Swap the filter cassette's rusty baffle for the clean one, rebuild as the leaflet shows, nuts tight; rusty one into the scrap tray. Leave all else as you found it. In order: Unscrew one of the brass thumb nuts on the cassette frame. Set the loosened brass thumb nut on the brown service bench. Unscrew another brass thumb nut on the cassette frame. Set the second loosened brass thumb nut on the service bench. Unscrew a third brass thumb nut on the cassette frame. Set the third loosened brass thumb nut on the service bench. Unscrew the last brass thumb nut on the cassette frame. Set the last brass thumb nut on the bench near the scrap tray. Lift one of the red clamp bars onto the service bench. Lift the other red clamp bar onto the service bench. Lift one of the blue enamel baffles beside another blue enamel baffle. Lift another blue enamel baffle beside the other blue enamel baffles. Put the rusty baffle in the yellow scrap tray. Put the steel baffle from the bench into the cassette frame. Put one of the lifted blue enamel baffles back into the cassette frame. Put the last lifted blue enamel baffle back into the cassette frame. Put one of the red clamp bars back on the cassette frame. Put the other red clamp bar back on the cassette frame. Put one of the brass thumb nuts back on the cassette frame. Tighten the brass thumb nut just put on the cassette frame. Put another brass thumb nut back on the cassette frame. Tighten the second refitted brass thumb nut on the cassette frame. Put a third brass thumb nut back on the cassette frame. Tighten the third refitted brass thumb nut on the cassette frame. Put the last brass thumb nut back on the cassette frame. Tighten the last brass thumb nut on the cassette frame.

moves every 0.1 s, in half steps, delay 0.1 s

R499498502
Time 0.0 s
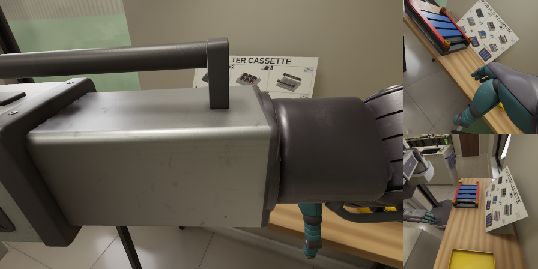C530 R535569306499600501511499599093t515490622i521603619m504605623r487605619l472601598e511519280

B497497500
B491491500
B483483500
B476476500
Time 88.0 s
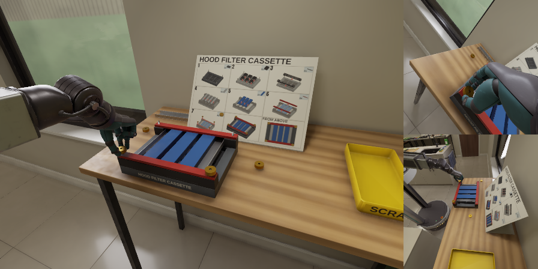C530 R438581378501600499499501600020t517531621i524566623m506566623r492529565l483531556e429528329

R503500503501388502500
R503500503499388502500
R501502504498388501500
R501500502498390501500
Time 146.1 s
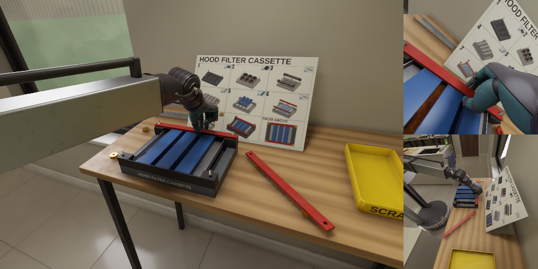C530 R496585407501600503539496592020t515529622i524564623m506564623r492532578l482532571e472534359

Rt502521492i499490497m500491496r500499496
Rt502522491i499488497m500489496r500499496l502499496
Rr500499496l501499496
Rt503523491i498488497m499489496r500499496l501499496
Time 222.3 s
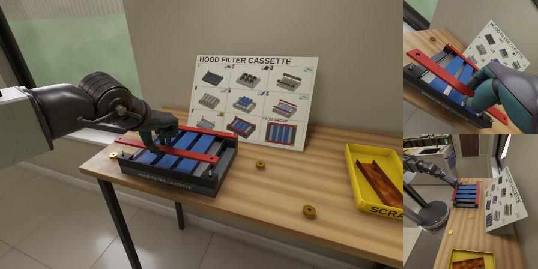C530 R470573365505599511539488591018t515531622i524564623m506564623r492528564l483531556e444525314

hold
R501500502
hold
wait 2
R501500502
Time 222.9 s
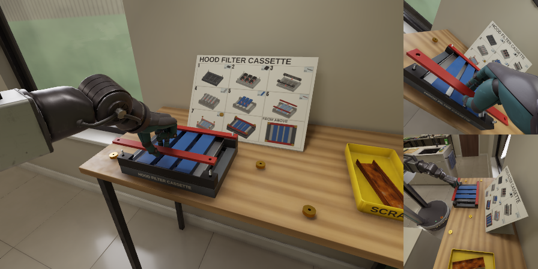C530 R470573365505599511538488592018t515531622i524564623m506564623r492528564l483531556e444526314

hold
R501500502
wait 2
R499508502495502497500t502511496r500501499
R497516503490504494500
R497518503493502496500
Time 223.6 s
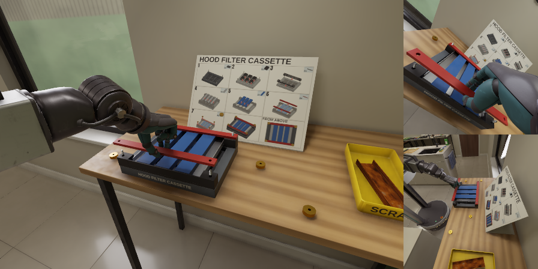C530 R470575365506599509539490592018t515531622i524564623m506564623r492529564l483531556e443526315

R500516500497500497500
R500514500
R500510500
R501508502
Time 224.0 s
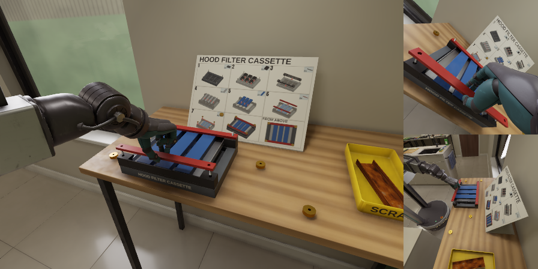C530 R469578365508599506539491592018t516531622i524564623m506564623r492529564l483531556e442528316

R501508502
R501506502501500502500
R501506502501500504500
R500506500501500504500t500511497
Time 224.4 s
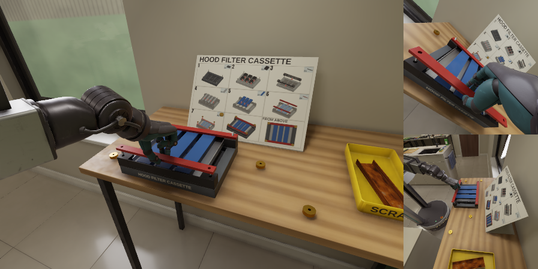C530 R469580365507599507539491592018t516531622i524564623m506564623r492529564l483531556e442530316

R500508500
hold
hold
R501496502
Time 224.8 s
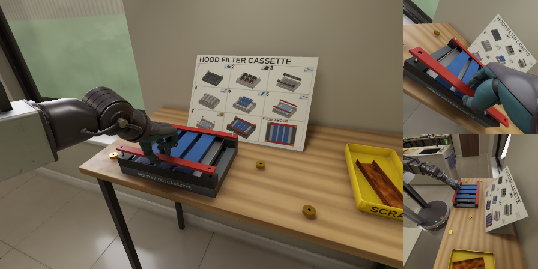C530 R469580365506600507539491591018t516531622i524564623m506564623r492529564l483531556e443530316

R501488502
R501484502
R500482500
R500488500
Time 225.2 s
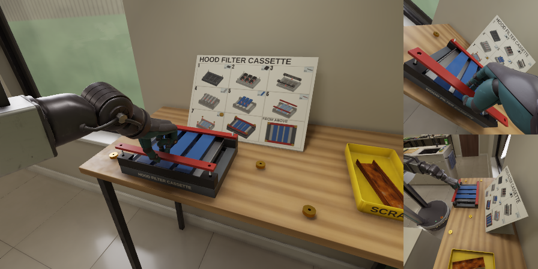C530 R469578365506600507539491592018t515531622i524564623m506564623r492529564l483531556e443528316

hold
hold
R501504504496498499500
R499508504491496496500
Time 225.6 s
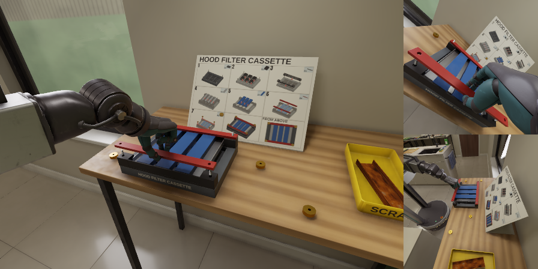C530 R469577365506600507539491592018t515531622i524564623m506564623r492529564l483531556e443527316

R499510504493498498500
R499510502
R500508500
R500506500
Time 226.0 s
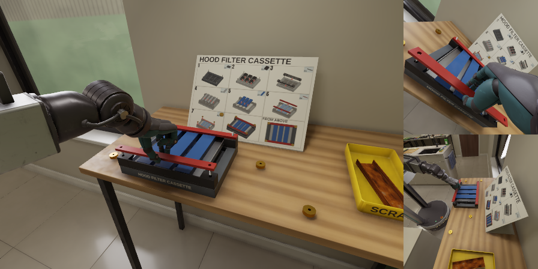C530 R469579365507600503538494592018t515531622i524564623m506564623r492529564l483531556e443528318

R501506502501500502500
R501506502501500504500
R502506501
R501504502501500502500
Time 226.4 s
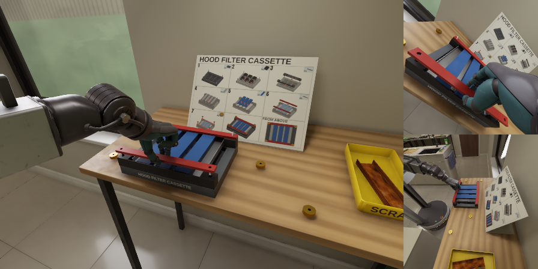C530 R469580365506600504538495592018t515531622i524564623m506564623r492529564l483531556e443529318

R501502502501500502500
hold
R500500500
hold
hold
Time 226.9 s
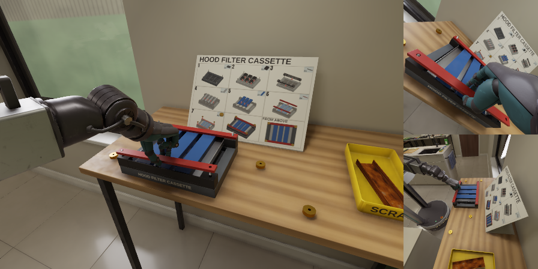C530 R470581365505600504538495592018t515531622i524564623m506564623r492529564l483531556e444530317

R501492502
R501484502
R500480500
R500480500
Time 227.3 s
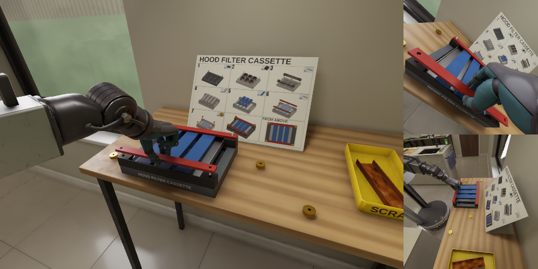C530 R470579365505600504538495592018t515531622i524564623m506564623r492529564l483531556e444529317

R501488502
Rt500511496m500496499
hold
hold
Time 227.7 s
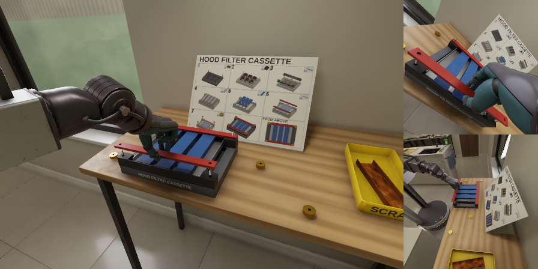C530 R470577365505600504538495592018t515531622i524564623m506564623r492529564l483531556e444526317

R498504501498500499500
R497506503495500495500
R497508503
R499510502
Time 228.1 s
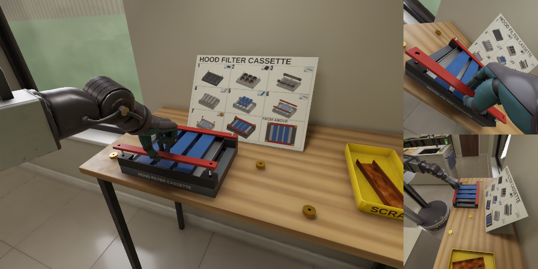C530 R469578365506600503538495592018t514532622i524564623m507565623r492529564l483531556e443527318

R501508502
R501508502m500494498
R501506502501500502500
R501506502501500504500
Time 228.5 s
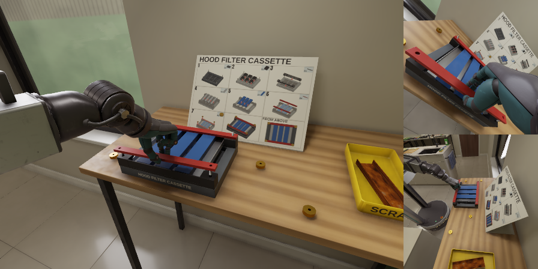C530 R469580365507600502538496592018t515532622i524564623m507565623r492529564l483531556e443529318

R502506499501500504500
R502506499
hold
R501506502t502510497
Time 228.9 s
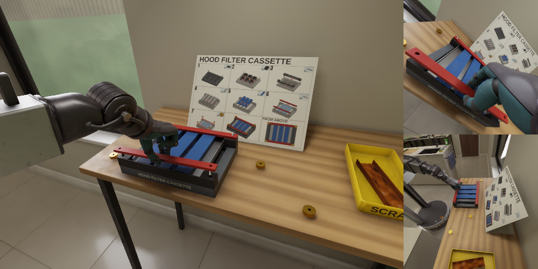C530 R469580365504600503538496592018t514532621i524564623m507565623r492529564l483531556e444529318

hold
hold
R501498502
R500488500
R500482500
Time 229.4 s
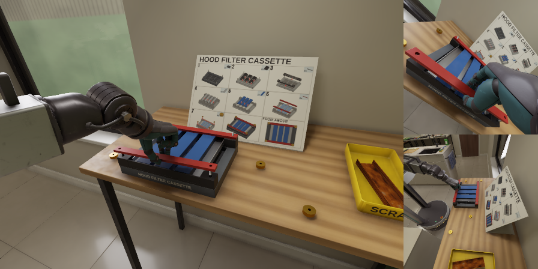C530 R469580365504600502538496592018t515532621i524564623m507565623r492529564l483531556e444529318

R500482500
R501490502
R501496502
hold
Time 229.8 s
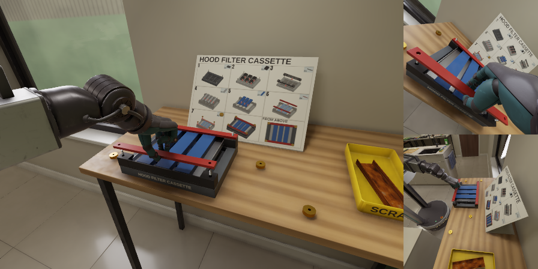C530 R469577365504600502538496592018t515532622i524564623m507565623r492529564l483531556e444526318

hold
R501504502499502496500
R501508502497504495500
R499510502497502497500
